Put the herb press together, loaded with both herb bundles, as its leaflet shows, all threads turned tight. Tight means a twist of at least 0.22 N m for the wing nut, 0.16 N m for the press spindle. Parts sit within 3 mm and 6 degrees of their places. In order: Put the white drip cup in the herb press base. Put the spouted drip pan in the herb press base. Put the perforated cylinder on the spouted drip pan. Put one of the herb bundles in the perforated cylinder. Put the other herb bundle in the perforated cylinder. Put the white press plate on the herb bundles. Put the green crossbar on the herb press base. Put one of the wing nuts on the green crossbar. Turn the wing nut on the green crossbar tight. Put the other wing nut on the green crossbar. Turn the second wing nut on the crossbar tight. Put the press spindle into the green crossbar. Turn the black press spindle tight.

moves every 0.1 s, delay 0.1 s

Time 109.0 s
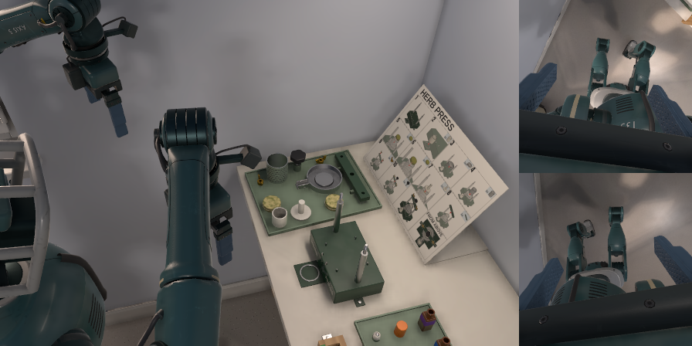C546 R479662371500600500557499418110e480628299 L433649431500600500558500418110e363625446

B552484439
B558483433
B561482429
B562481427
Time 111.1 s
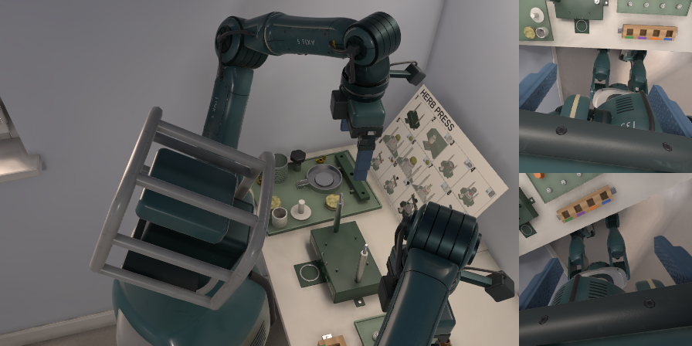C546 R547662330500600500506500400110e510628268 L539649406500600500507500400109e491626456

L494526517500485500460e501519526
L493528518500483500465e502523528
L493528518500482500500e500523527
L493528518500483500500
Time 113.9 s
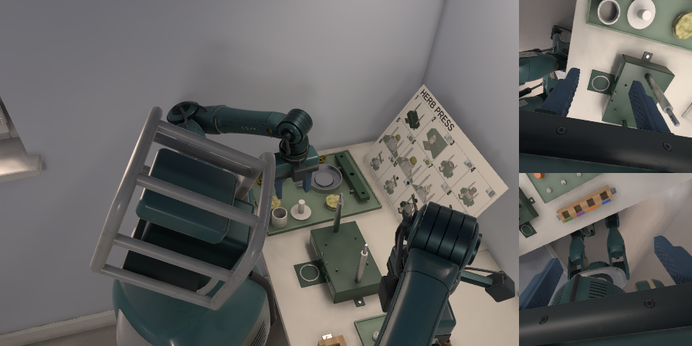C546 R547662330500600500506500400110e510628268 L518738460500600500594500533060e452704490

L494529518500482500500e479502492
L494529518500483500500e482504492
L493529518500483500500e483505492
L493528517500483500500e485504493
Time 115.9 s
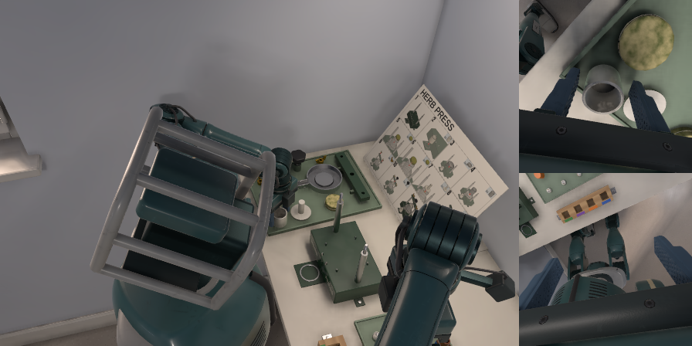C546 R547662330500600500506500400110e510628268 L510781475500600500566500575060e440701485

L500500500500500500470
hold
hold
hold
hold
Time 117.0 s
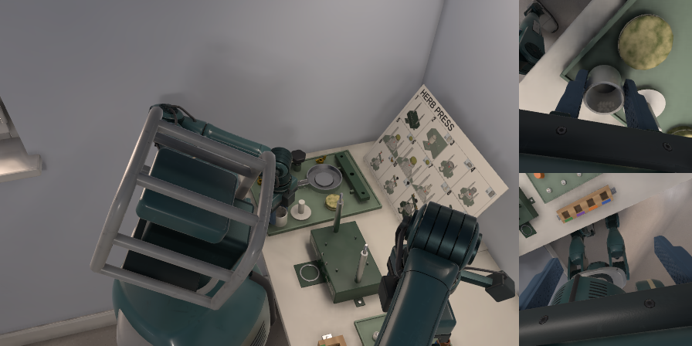C546 R547662330500600499506499400110e510628268 L510779475500600500566500575042e439701485

L507466491500496500500e501503500
L514463483500492500500e511501506
L519465476500489500500e525498511
L525476470500486501500e539495516
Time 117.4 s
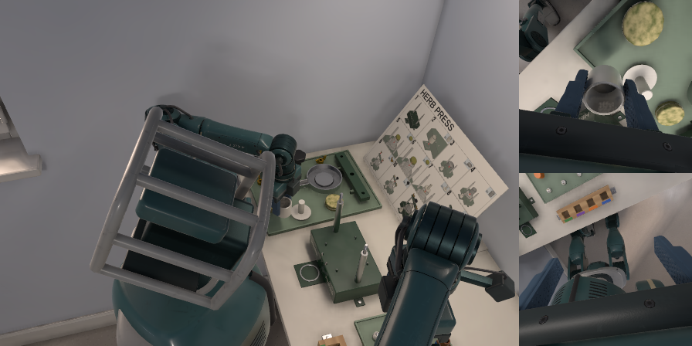C546 R547662330500600499506499400110e510628268 L514762469501600500558500581042e443701487

L527487466500484501500e548489517
L523495462499483500500
L517500458499483499500
L512506456499483500500
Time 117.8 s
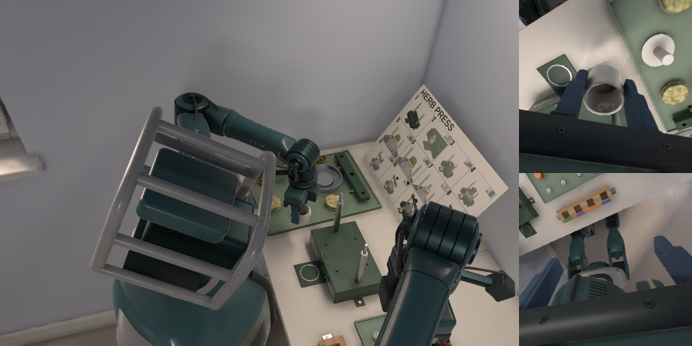C546 R547662330500600499506499400110e510628268 L525757453500600500537500593042e464695493

L509512456499483500500
L507518461499485500500
L505521469499488500500
L503521481499493500500
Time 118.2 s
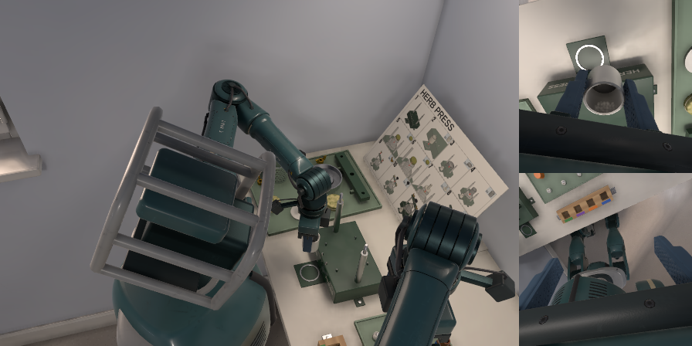C546 R547662330500600499506499400110e510628268 L528762437500600501517500599042e482689493

L501519492500497499500
L500512498
hold
hold
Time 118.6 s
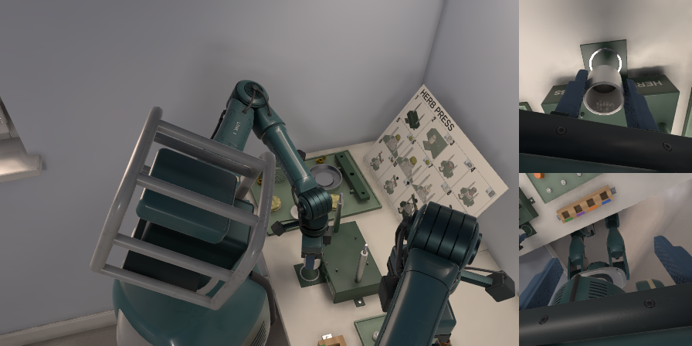C546 R547662330500600499506499400110e510628268 L529769432500600500510500599042e491689491

hold
L502508501
L503516501
L503518501
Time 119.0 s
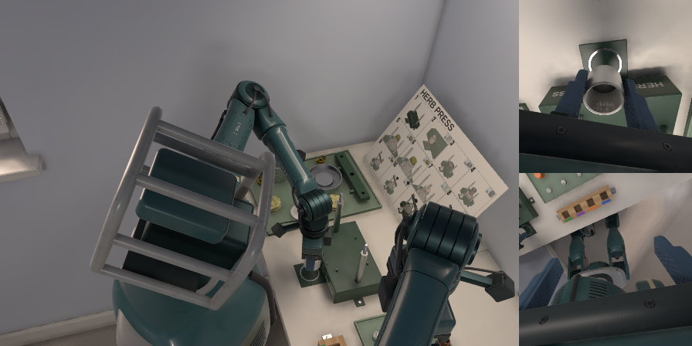C546 R547662330500600500506500400110e510628268 L529772432500600500510500599042e492690491

L502515500e503508498
L500512500
L500509500
L500505500
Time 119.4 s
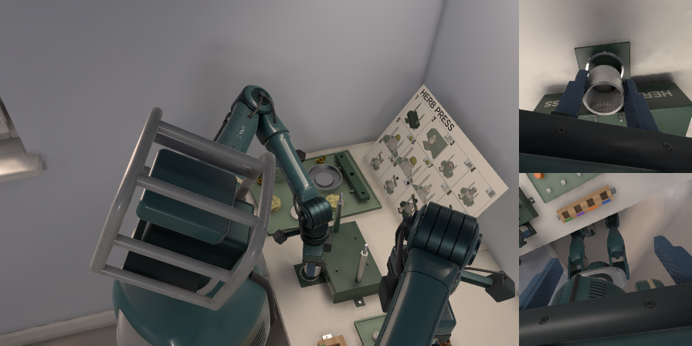C546 R547662330500600500506500400110e510628268 L530779432500600501510499599042e494693490

hold
hold
hold
L500501500
L501502500
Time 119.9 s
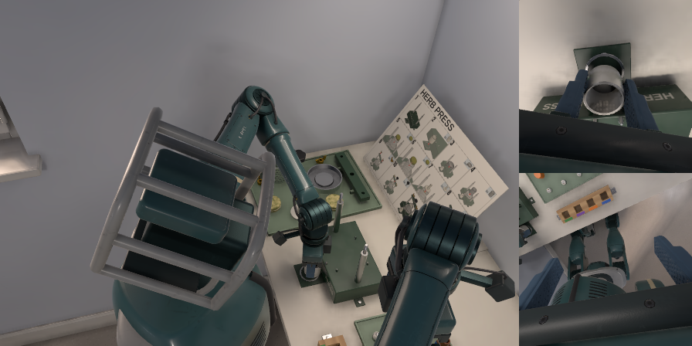C546 R547662330500600500506500400110e510628268 L530779432500600500510499599042e495693490

hold
hold
L499500500
hold
hold
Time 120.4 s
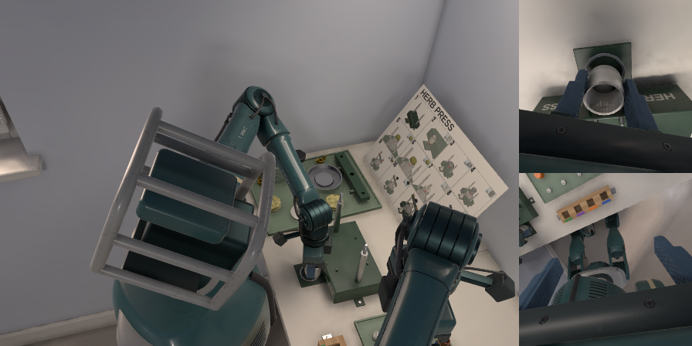C546 R547662330500600500506500400110e510628268 L530780432500600500510499599042e495693490

hold
L500501500
L500502500
hold
L500501500
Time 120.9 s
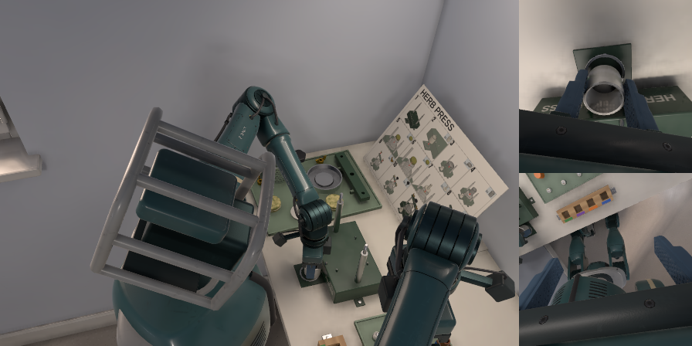C546 R547662330500600500506500400110e510628268 L530780432500600500510499599042e495693490

hold
hold
L500501500
L500502500
hold
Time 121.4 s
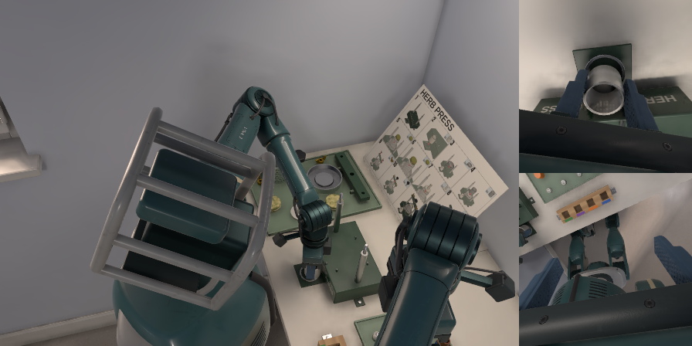C546 R547662330500600500506500400110e510628268 L530781432500600501510499599042e495693490

hold
L499499500
L497497500
L496498500
L497499500
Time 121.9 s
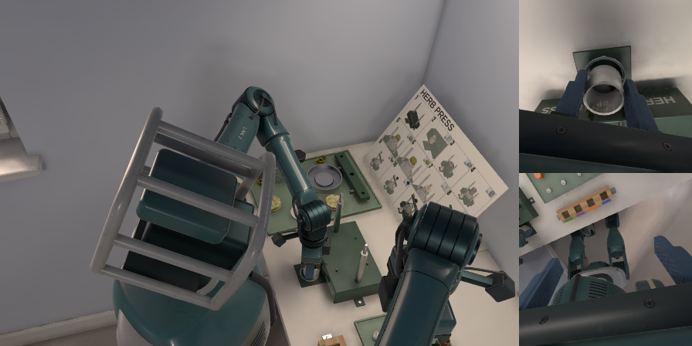C546 R547662330500600500506500400110e510628268 L529780432500600500510500599042e495693490

L498501500
L499503500
L500504500
L500504500
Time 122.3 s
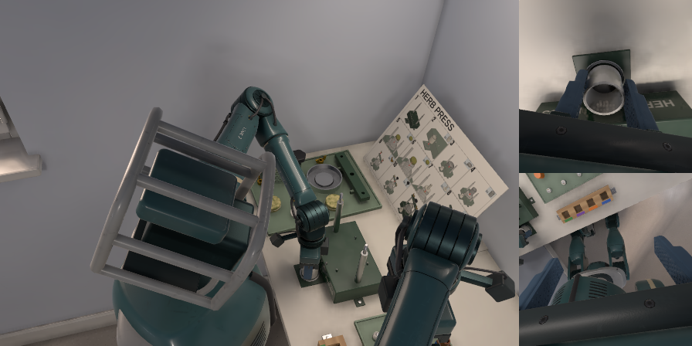C546 R547662330500600500506500400110e510628268 L528781432500600501510499599042e494694491

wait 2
L500501500
hold
L500501500499500500514
hold
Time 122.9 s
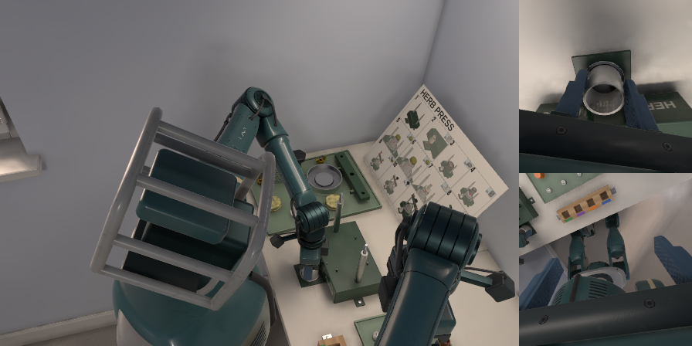C546 R547662330500600500506500400110e510628268 L528782432500600501510499599043e494694490

hold
hold
L500494500
L500483500
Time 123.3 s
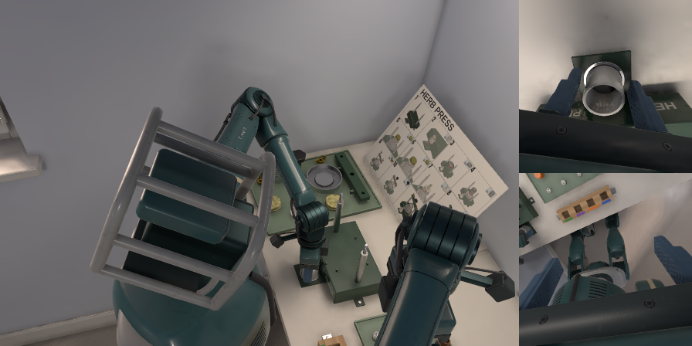C546 R547662330500600500506500400110e510628268 L528782432500600500510500599056e494694491

L500474501
L499468503
L500465509500498500500
L500464518501497501500
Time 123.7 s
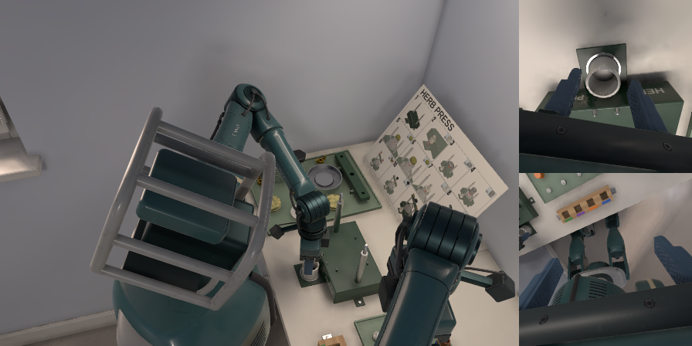C546 R547662330500600500506500400110e510628268 L528770433501600500510500600056e486691492

L499467528501496501484
L500473538500495500500
L500483546500493500500
L500493550500493500500
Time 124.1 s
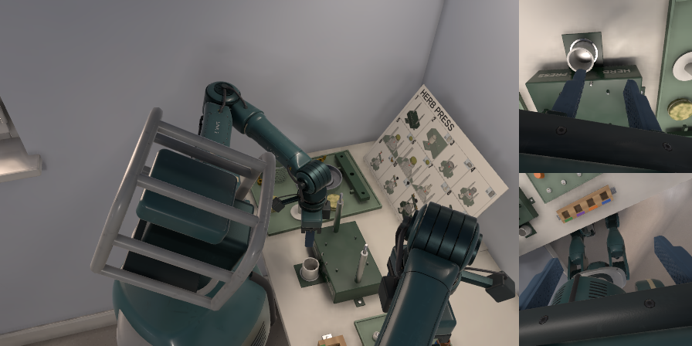C546 R547662330500600500506500400110e510628268 L529757445500600500504500600042e472692494

L501500551500493500500
L500503551501492500500
L500505551501492500500e481505496
L500506550500493500500e487507496
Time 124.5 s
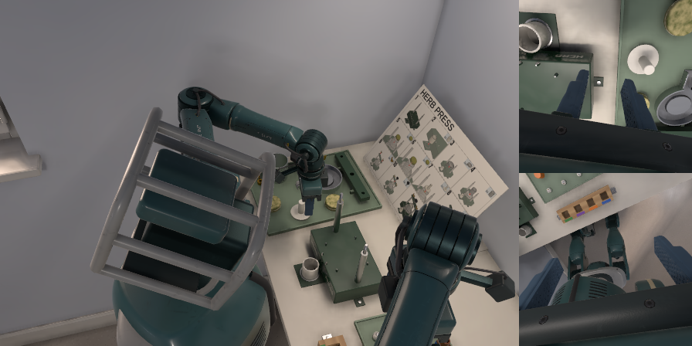C546 R547662330500600500506500400110e510628268 L529756467500600500492500600040e458694492

L500507550500493500500
L501507550501492500500
L500507549501492500500
L501506548501493500500
